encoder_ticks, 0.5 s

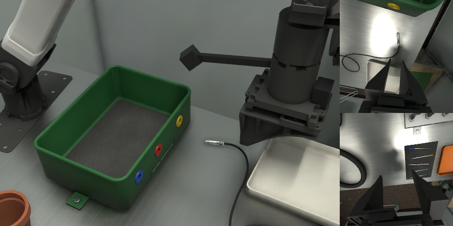R joints 0 26 72 83 90 4, 400 -296 947, 0 1 -100, 6 100 1, 75. L joints -3 34 79 67 87 -9, 431 321 858, -1 -5 -100, 10 99 -5, 28. Camera 488 -123 1304, -27 68 -68, 94 34 -3
2048,2338,2866,2989,3067,2089,75,2008,2438,2944,2816,3039,1940,28

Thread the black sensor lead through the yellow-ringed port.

2048,2338,2866,2989,3067,2089,75,2006,2434,3013,2770,3039,1938,31
